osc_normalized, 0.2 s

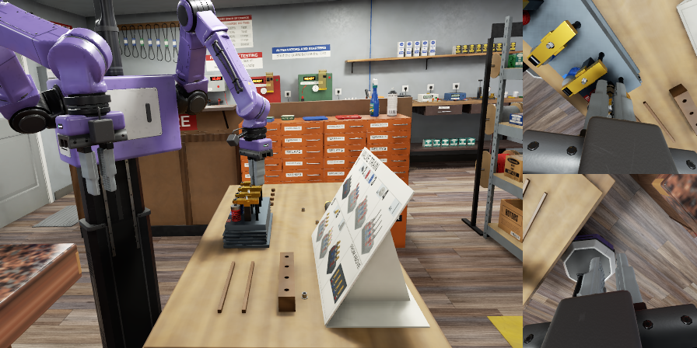R 579 -246 309, 0 0 -100, 8 -100 0, 18. L 426 232 189, 1 1 -100, 100 -4 0, 9. Base. Camera 1235 -448 474, -74 63 -25, 66 75 -5

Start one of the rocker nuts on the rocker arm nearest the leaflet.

[0.000, 0.000, 0.000, 0.000, 0.000, 0.000, 0.63, 0.025, -0.142, -0.010, -0.001, 0.005, 0.029, 1.00, 0.000, 0.000, 0.000]
